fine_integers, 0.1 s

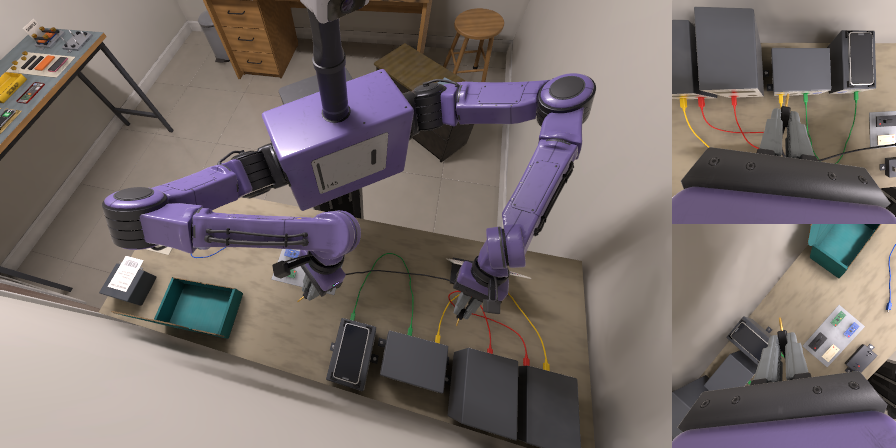R 397 -207 1185, 9 -41 -91, -97 -23 1, 12. L 555 103 1093, 28 -34 -90, -76 -65 1, 12. Base. Camera 604 -154 1851, -45 8 -89, 37 92 -10
39736,-20724,118464,22200,-17477,4756,1175,55453,10277,109347,26204,-11983,6004,1175,0,0,0

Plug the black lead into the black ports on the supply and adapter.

38777,-20834,118753,22236,-17523,4864,0,54565,10181,109806,26219,-12019,6130,0,-166,0,-10
